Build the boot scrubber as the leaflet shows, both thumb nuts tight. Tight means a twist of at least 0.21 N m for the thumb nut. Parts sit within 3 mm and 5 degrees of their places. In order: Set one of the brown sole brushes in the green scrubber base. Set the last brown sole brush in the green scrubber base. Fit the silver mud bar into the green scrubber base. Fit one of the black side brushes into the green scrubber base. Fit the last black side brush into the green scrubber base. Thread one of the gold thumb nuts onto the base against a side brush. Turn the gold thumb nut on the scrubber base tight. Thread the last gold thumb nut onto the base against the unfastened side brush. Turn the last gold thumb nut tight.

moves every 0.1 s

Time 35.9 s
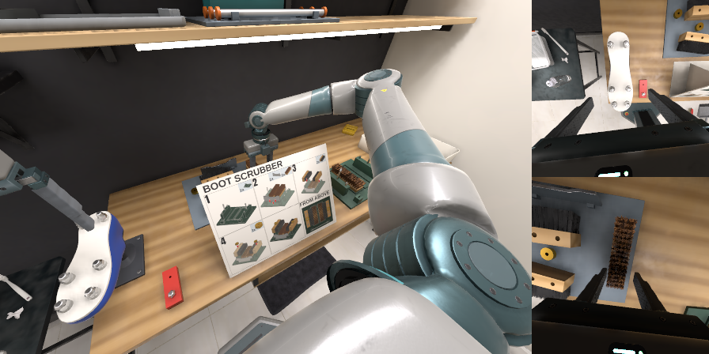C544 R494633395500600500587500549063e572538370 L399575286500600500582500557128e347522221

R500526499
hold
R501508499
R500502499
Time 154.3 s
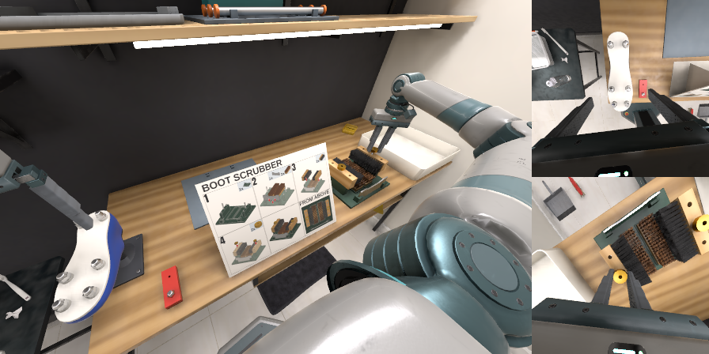C544 R618612412500600500402500518031e634551328 L399574286500600500582500557128e346523221

hold
hold
hold
hold
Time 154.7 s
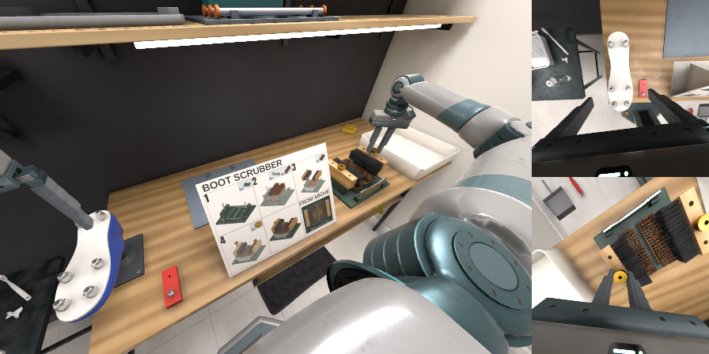C544 R618612412500600500402500518029e634551329 L399574286500600500582500557128e347523222

R499498498
R499495498
R499493498
R500492498
R500493498
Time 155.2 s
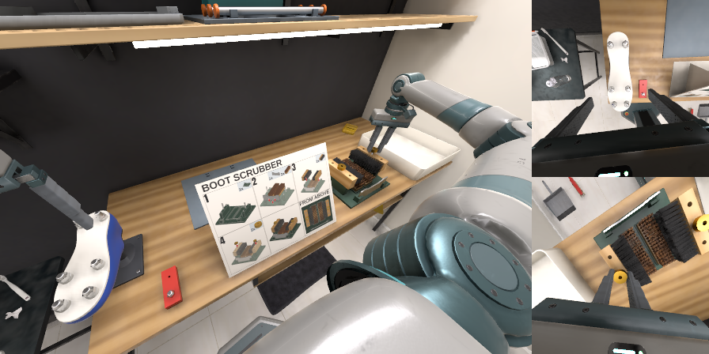C544 R618611412500600500402500518029e634551328 L399574286500600500582500557128e346523221

hold
hold
hold
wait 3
R500500498502500498500
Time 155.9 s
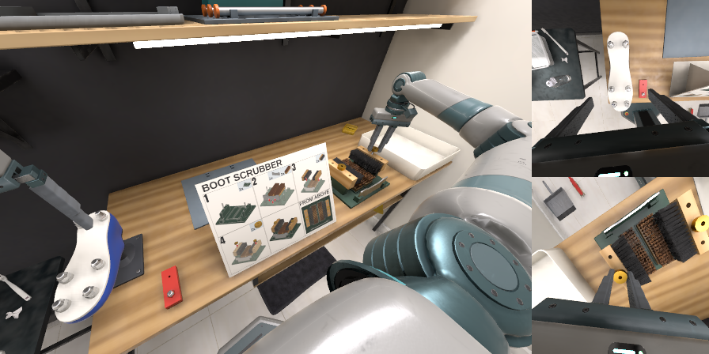C544 R618611412500600500402500518029e634551328 L399574286500600500582500557128e346523221

R500503497504500497500
R500504497
R499504497
R499505498
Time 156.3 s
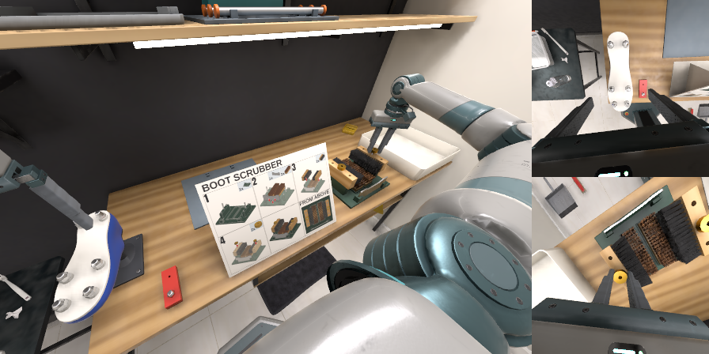C544 R618612411502600503402502518029e636552326 L399574286500600500582500557128e346523221

R499505499
R500505499
hold
hold
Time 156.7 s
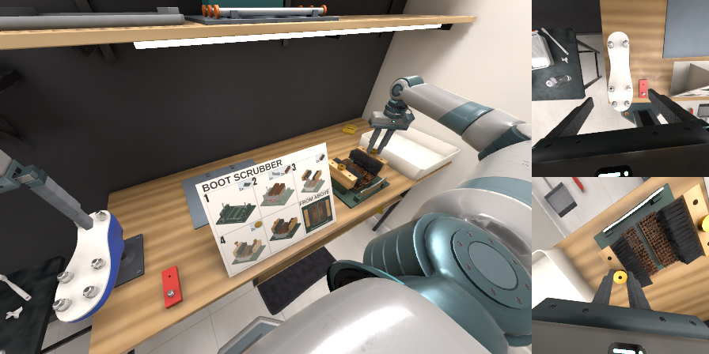C544 R618613412502600504402501518029e636552327 L399574286500600500582500557128e347523222

hold
R500499499
R500495499
R500494499
R500492499
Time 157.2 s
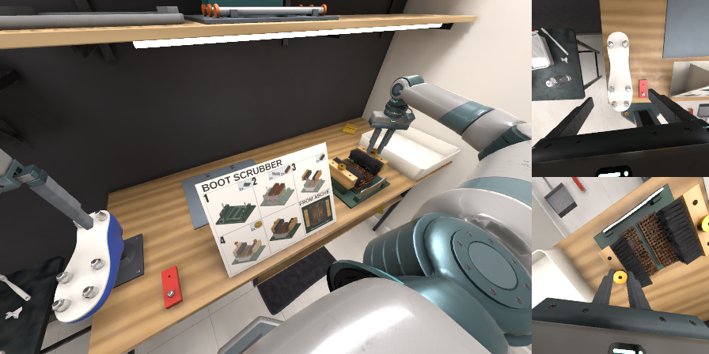C544 R618613411502600503402501518029e636552326 L399574286500600500582500557128e347523222

hold
hold
hold
hold
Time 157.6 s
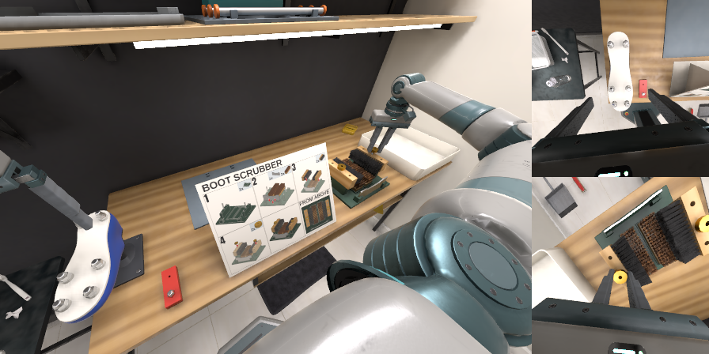C544 R618611411502600503402501518029e636552326 L399574286500600500582500557128e347523221

hold
hold
hold
hold
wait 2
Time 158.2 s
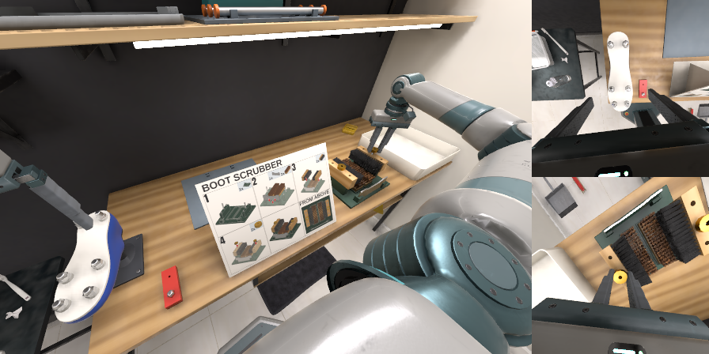C544 R618611411502600503402502518029e636552326 L399574286500600500582500557128e346523221

hold
R500500498
R500501498
R500502498
R499502498
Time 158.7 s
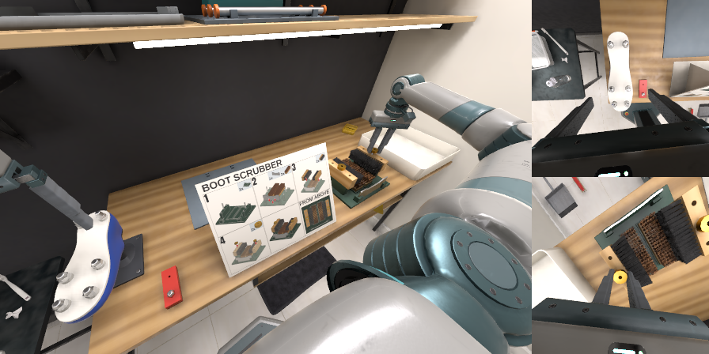C544 R618612411502600503402502518029e636552326 L399574286500600500582500557128e346523221

R499504498
R499505498
R500504498
R500503498
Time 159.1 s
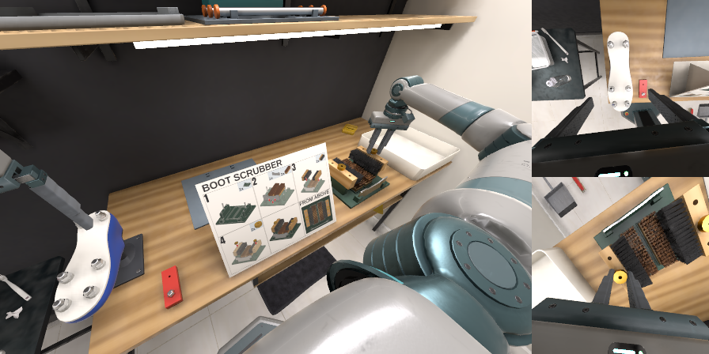C544 R618613412502600504402501518029e636552326 L399574286500600500582500557128e347523222

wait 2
R500499498
R500496498
R500494498
R500493498
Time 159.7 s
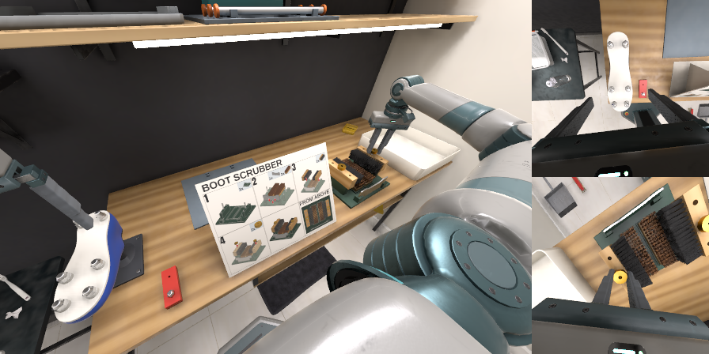C544 R618613411502600503402501518029e636552326 L399574286500600500582500557128e346523221

hold
hold
hold
hold
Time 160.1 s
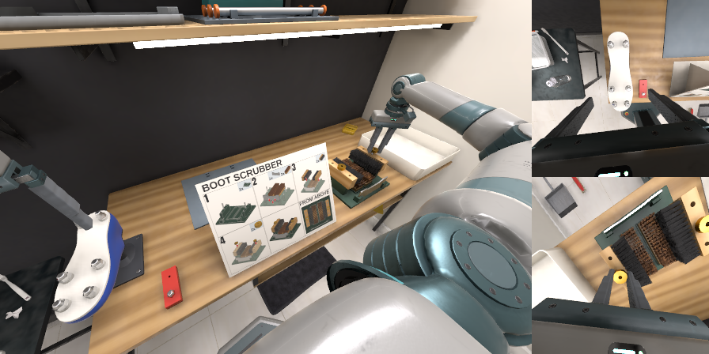C544 R618611411502600503402501518029e636552326 L399574286500600500582500557128e347523221

hold
hold
hold
hold
R500499499499500501500
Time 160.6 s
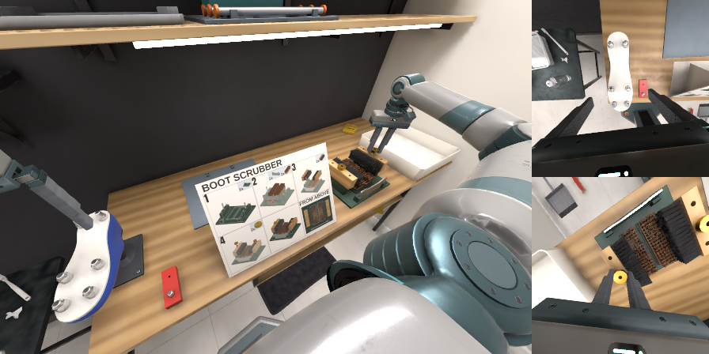C544 R618612411502600503402502518029e636552326 L399574286500600500582500557128e346523221

R500500500
R500502500
R500503499500500500500
R500504498
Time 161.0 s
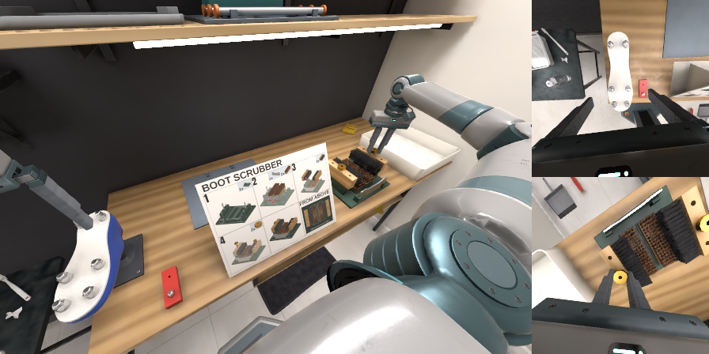C544 R618612411501600502402501518029e635552327 L399574286500600500582500557128e347523221

R500504498
hold
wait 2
R500498499
R500495499
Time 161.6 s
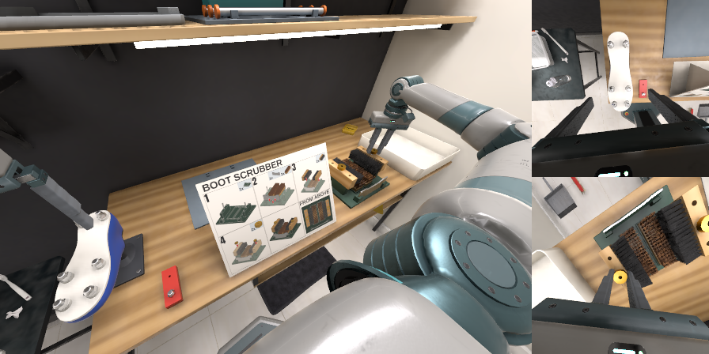C544 R618613411501600502402501518029e635552327 L399574286500600500582500557128e347523222

R500493499
R500491499
hold
hold
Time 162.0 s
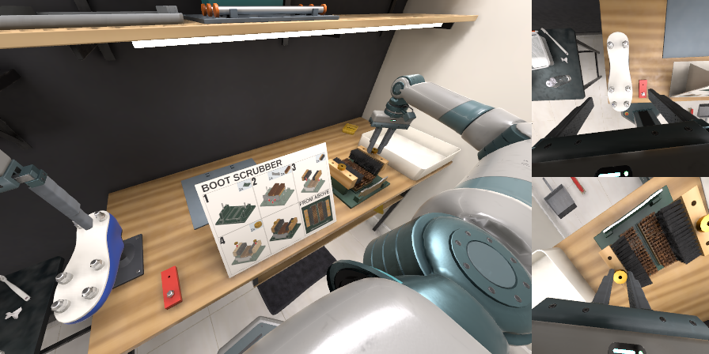C544 R618613411501600502402501518029e635552326 L399574286500600500582500557128e346523221

hold
hold
hold
hold
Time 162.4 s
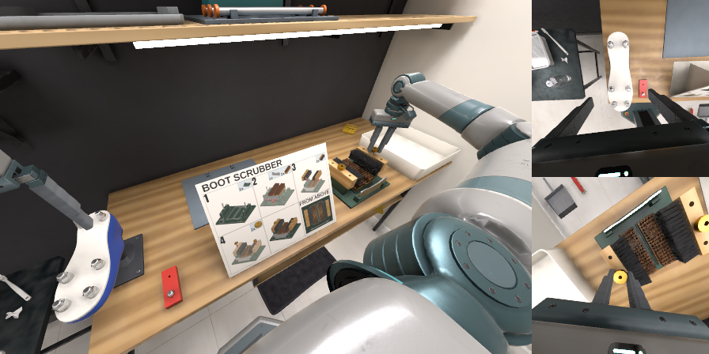C544 R618611411501600502402501518029e635551327 L399574286500600500582500557128e346523221

hold
R500499498499500501500
R499501498498500502500
R499503499
R499505499
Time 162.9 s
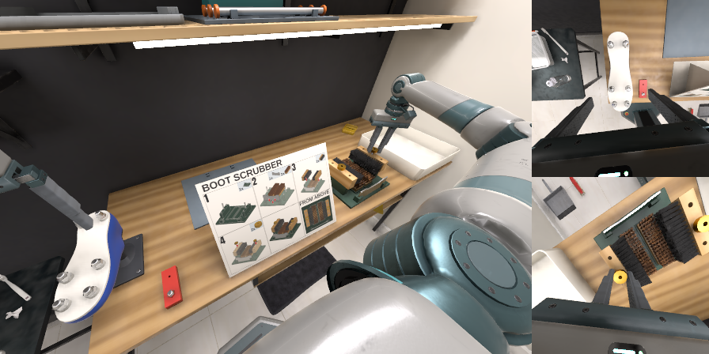C544 R618612411500600501402500518029e635551328 L399574286500600500582500557128e346523221

hold
hold
R500499499
hold
hold
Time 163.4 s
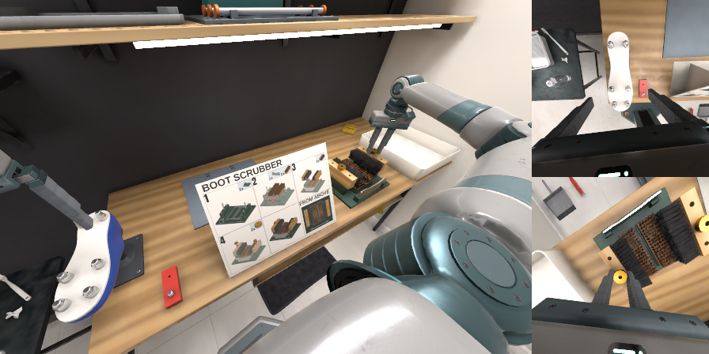C544 R618613411500600500402500518029e635551328 L399574286500600500582500557128e346523222

R500499499500522500500
R500500499500544500500
R500500499500562501500
R500500499500569501500
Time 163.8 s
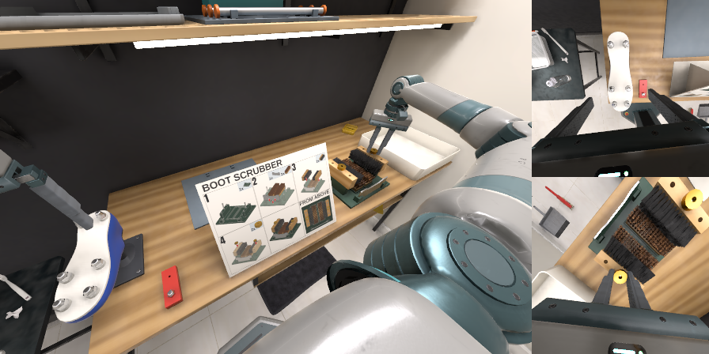C544 R618613411500600500414500551029e635551328 L399574286500600500582500557128e347523222

R500500499500572501500
R500500499500573501500
R500500499500573501500
R500500499500573500500e498502502
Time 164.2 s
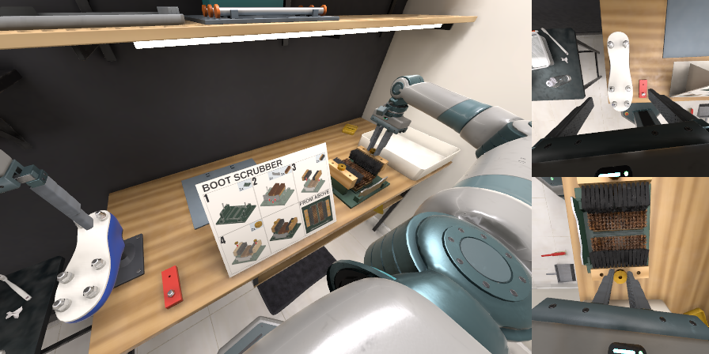C544 R618613412500600500475500597029e635551328 L399574286500600500582500557128e347523222

R500500498499573500500
R500500498499573500500
R500500498500573501500
R500500498500573501500
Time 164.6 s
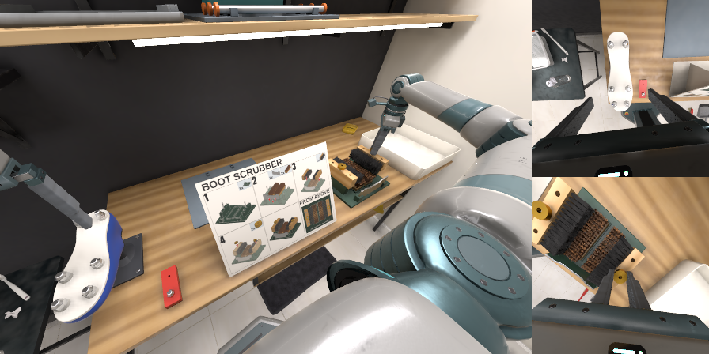C544 R618612412500600500552500585029e635550328 L399573286500600500582500557128e347523222

R500500498500573501500
R500500497499574501500
R500500497499573501500
R500500497499573501500
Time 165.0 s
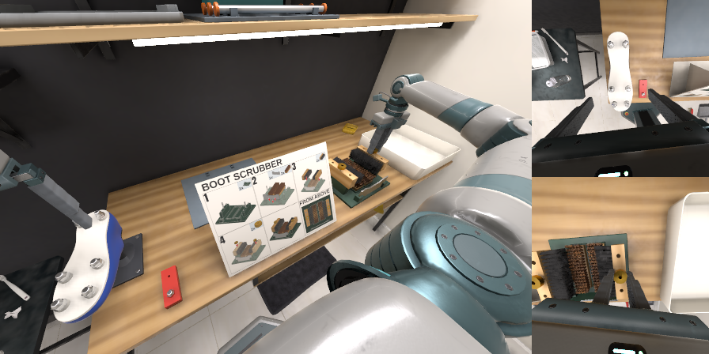C544 R618612412500600501595500532029e635550328 L399573286500600500582500557128e347523221

R500500497499573501500
R499500497500573501500e499503502 Le499501501
R499500497500573501500
R499500497500572501500
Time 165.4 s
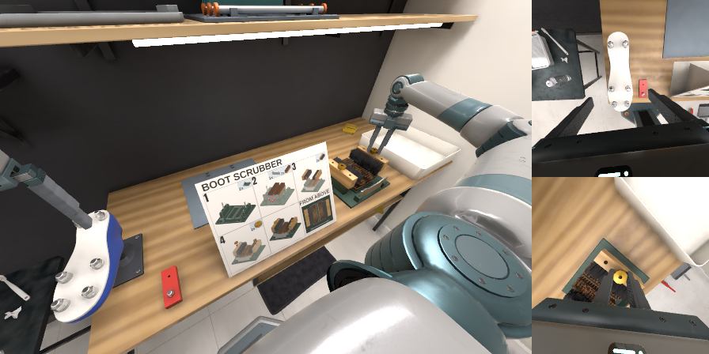C544 R618613412500600500585500448029e634551328 L399573286500600500582500557128e347523221

R499500497500561501500
R499500497500545501500
R499500497500533501500
R499500497500528501500
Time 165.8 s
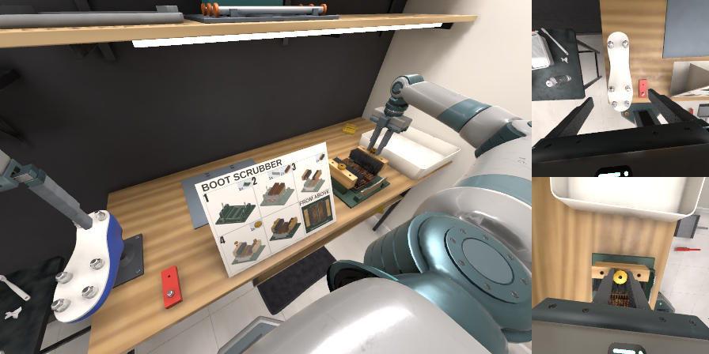C544 R618613412500600500546500411029e634551328 L399573286500600500582500557128e346523221

R499500498500525501500
R499500498500527501500
R498500498500539501500
R498500498500553501500
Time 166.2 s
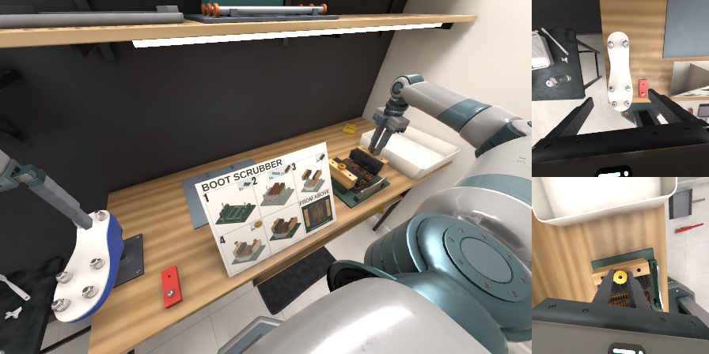C544 R618613412500600500512500401029e634551328 L399573286500600500582500557128e347523222

R498500498500564501500
R498500498500570501500
R499500498500572501500
R499500498500569501500
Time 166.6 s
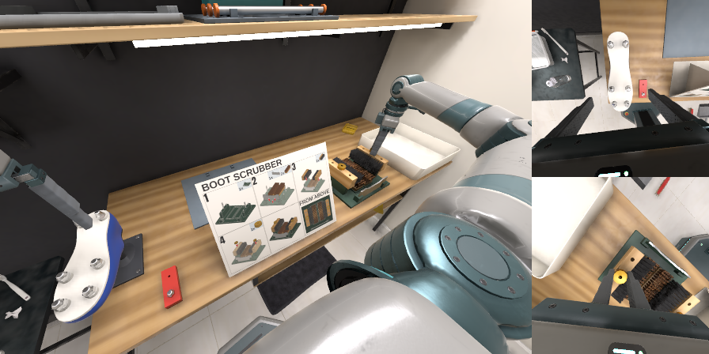C544 R618613412500600500451500413029e634550328 L399573286500600500582500557128e346523222

R499500499500551501500
hold
R499500499
hold
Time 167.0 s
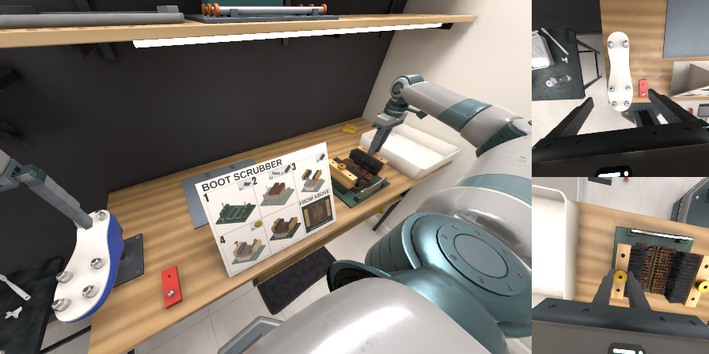C544 R618613411500600500414500449029e635550328 L399573286500600500582500557128e347523222

hold
hold
R500498499500500500500
hold
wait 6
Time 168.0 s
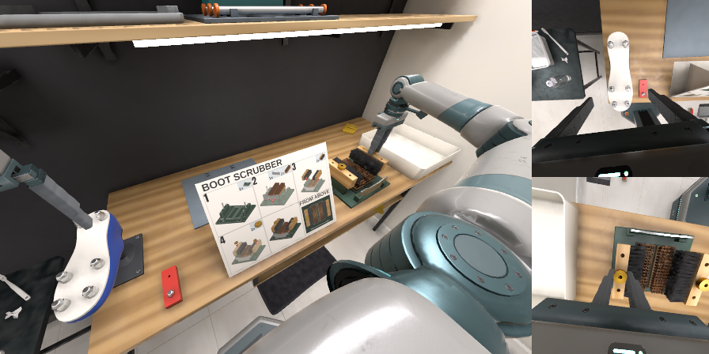C544 R618613411500600500413500451029e635550328 L399573286500600500582500557128e347523222

R500498499500499500513
R499499499500492500500
R499500499500484500500
R499500498500478500500
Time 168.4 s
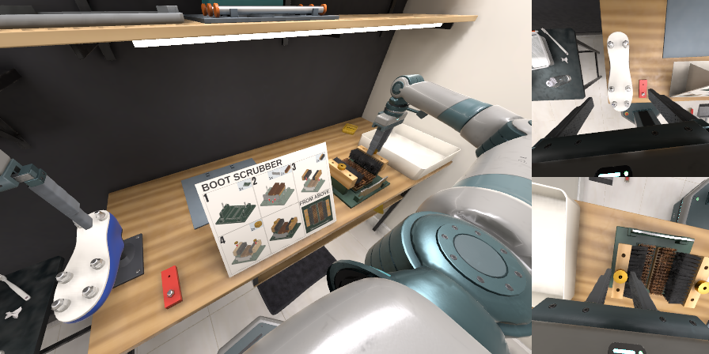C544 R618613411500600500416500445042e634550328 L399573286500600500582500557128e347523222

R499499498501476500500
R499498498501475500500
R500497499500473500500
R500497499500460500500
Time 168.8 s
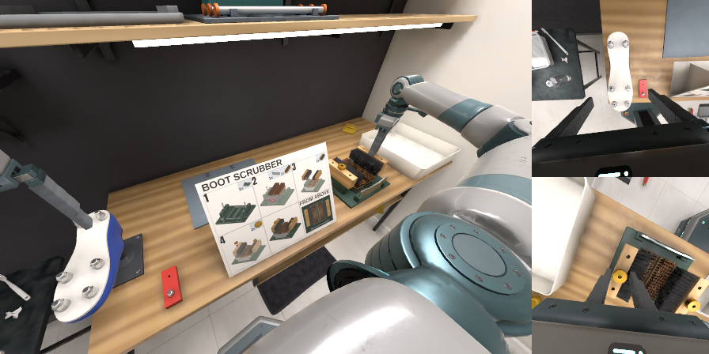C544 R618613411500600500431500427042e635550328 L399573286500600500582500557128e347523222

R500498499500445500500
R500499499500433500500
R500499498500427500500
R500498498500425500500
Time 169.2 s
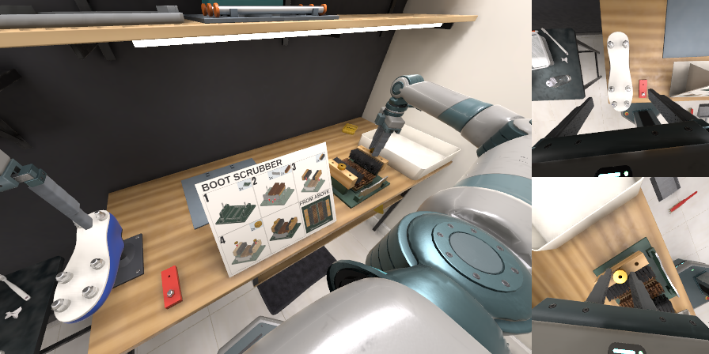C544 R618613411500600500493500400042e635550328 L399573286500600500582500557128e347523222

R499498498500424500500
R500499499500424500500
R500498499500424500500
R500499499500424500500
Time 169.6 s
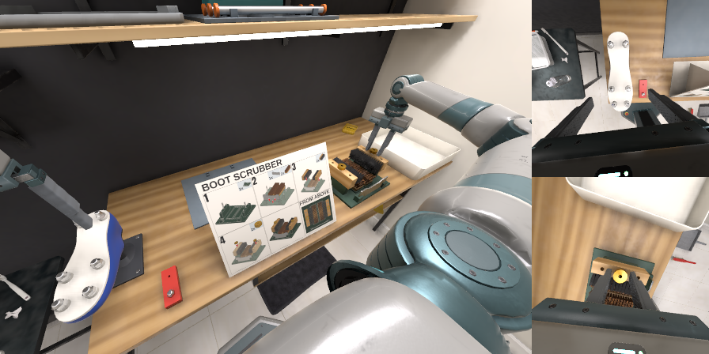C544 R618613411500600500561500421042e635550328 L399573286500600500582500557128e347523222

R500499498500424500500
R499498499501423500500e500502502
R499498498501423500500
R500498499500424500500
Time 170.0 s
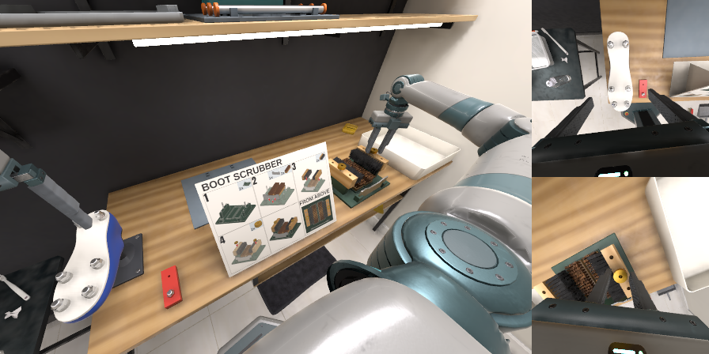C544 R618613411500600500600500492042e635549328 L399573286500600500582500557128e347523222

R500498499500424500500
R500499499500424500500
R499499499501424500500
R500499498501424500500
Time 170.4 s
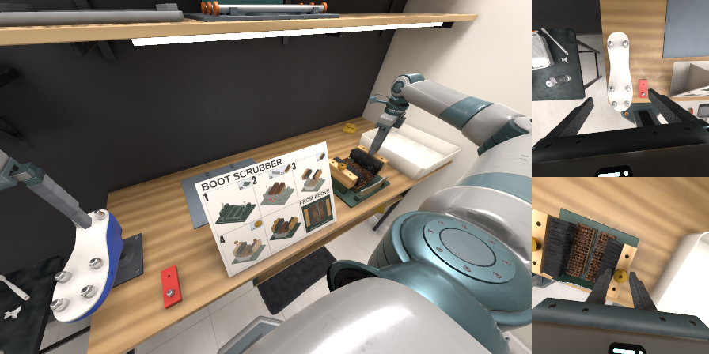C544 R618612411499600500565500576042e635549328 L399573286500600500582500557128e347523221

R500498498501424500500
R500498498501424500500
R500499499500424500500
R500499499500424500500e498504503 Le499500501
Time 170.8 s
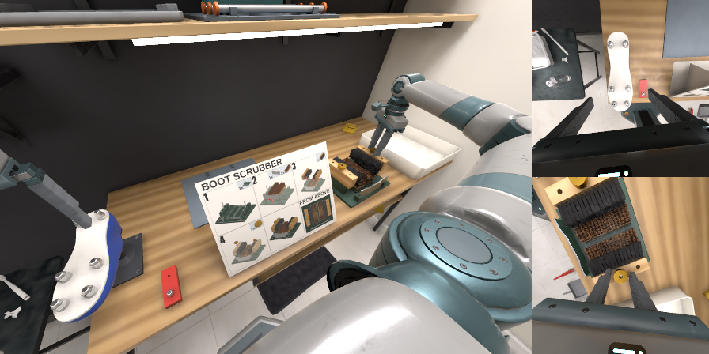C544 R618612411499600500488500599042e635549328 L399573286500600500582500557128e347523222

R499498499501424500500
R499498499501422500500
R499499498501418500500
R500499498501420500500
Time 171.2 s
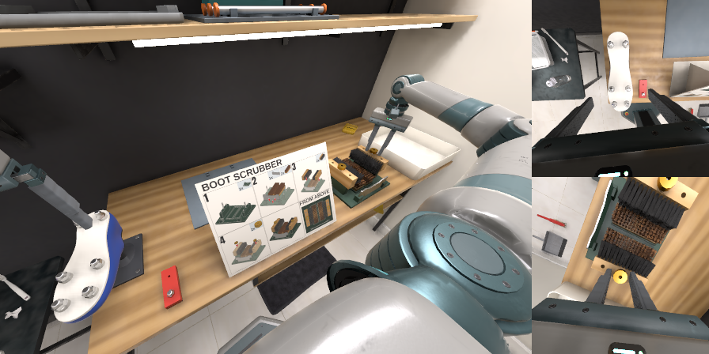C544 R617613411499600500419500559042e635550328 L399573286500600500582500557128e347523222

R500499499501430500460
R500499499500470500460
R500498499500515500464
R500498499500550500500
